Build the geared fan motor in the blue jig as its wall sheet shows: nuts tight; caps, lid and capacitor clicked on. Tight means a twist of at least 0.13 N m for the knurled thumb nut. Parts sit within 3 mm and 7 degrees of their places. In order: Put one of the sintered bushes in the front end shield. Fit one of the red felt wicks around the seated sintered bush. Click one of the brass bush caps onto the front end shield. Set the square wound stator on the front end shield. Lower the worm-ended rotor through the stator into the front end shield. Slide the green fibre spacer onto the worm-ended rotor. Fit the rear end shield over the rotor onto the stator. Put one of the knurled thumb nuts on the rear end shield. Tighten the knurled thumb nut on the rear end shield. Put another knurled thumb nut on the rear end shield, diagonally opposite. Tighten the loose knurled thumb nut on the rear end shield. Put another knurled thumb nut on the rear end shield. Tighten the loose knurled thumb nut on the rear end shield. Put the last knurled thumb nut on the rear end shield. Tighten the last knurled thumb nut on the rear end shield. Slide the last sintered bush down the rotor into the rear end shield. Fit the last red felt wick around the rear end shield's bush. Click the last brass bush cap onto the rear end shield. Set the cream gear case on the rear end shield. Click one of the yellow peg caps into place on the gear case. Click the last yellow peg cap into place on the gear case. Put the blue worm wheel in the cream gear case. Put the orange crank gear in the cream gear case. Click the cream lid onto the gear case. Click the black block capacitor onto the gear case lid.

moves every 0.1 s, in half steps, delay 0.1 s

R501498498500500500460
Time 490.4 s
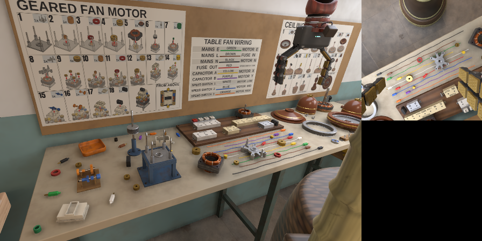C524 R604533417501600500400501501132e596406328

R488500498500496500460
R467504498500490500460
R434512497500480500500
R399520499502470501460
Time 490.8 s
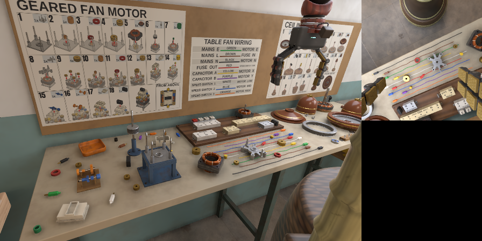C524 R600534417501600499400501496128e595406329

R379526498501464503460
R370528498499462502460
R370528498499462502460
R370526498501462503460
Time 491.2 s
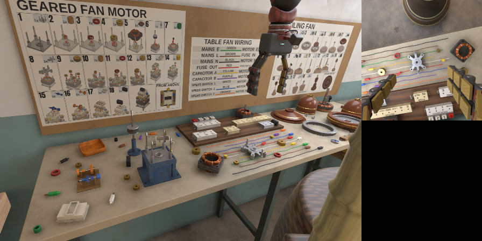C524 R574540417502600499404501471095e589408332

R373526496501462504460
R373526496501460504460
R372528498499460502460
R372528500499462502467
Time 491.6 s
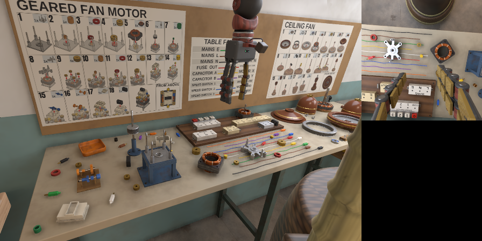C524 R547546417501600500416501445058e578411338

R370528500501462504500
R372526498501462504500
R373526496501460504500
R372526498501460503500
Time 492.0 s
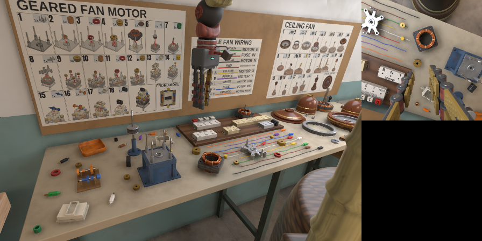C524 R519552417501600500434501425030e565417345

R370528500501462503500
R370528500501462504500
R379534498499464504500
R391544498499466502500
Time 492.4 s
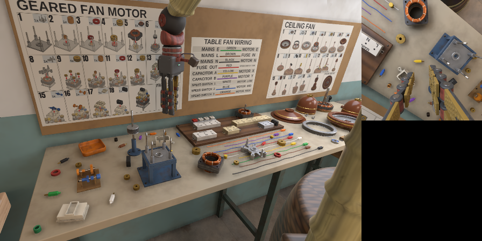C524 R492559417501600500458500409030e550426351

R418556499501474503500
R449564500501484504500
R479568500
R496568499501498503500
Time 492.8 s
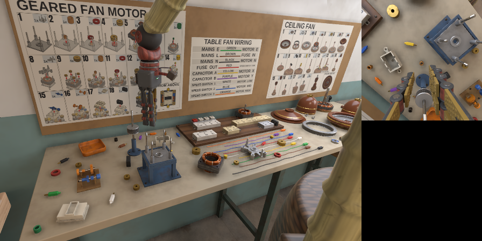C524 R476572417501600499473500404030e537438356

R503568499
R504566499
R503556499
R502538501
